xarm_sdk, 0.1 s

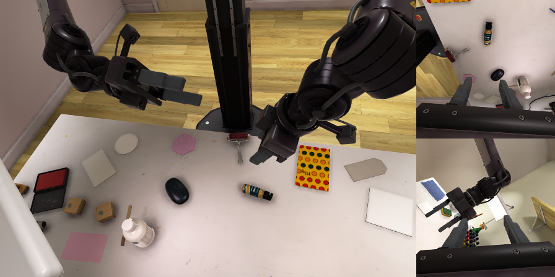R 542 65 1173, 19 98 0, 42 -8 91, 66. L 534 187 1008, -8 -42 -91, 98 -20 1, 50. Camera 817 209 1461, -53 -25 -81, -21 97 -16
right.set_servo_cartesian([542.3, 65.2, 1172.6, 89.8, -25.2, 169.0])
right.set_gripper_position(507)
left.set_servo_cartesian([533.7, 186.8, 1007.7, 179.7, 25.0, 78.3])
left.set_gripper_position(387)

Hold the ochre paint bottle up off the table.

right.set_servo_cartesian([541.9, 65.6, 1172.7, 89.8, -25.2, 169.0])
left.set_servo_cartesian([533.8, 186.4, 1007.6, 179.7, 25.0, 78.4])
